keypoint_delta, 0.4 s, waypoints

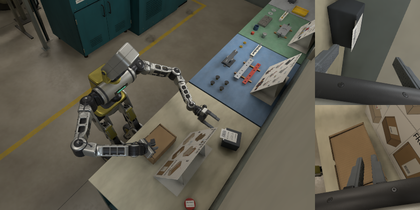R 60 1266 576, 57 70 44, 62 0 -79, 16. L 478 1323 786, 77 7 -64, 7 -100 -3, 110. Base. Camera 1444, 5 82 57, 100 -6 0

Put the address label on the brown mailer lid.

R500499501499501499499501499 L499500500500499501501499500 B519500500
